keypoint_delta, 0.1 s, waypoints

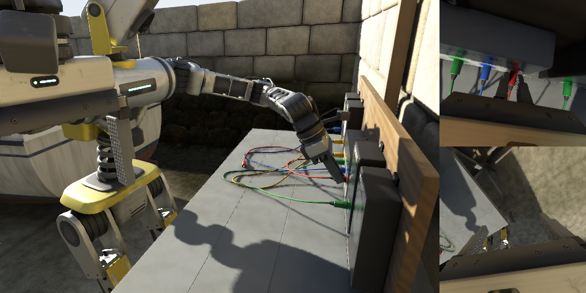R -147 130 222, 0 100 0, -66 0 -75, 110. L 292 340 634, 52 83 -20, -36 0 -93, 16. Base. Camera 422, -2 36 93, 100 4 0

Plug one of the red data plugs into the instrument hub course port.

R500500500499500502500501501 L498499500493499481507500518 B499500500
